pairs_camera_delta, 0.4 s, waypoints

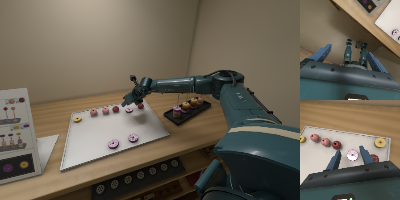R -123 14 709, -51 36 78, 68 -38 62, 58. L -363 79 109, 0 86 51, 75 -34 56, 110. Base. Head -41 31. Camera 447, 0 -86 -51

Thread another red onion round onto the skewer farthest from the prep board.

R: position x=+1 y=+37 z=+26 | L: position x=+0 y=+0 z=+0 | head pan=+0.1 tilt=+0.0
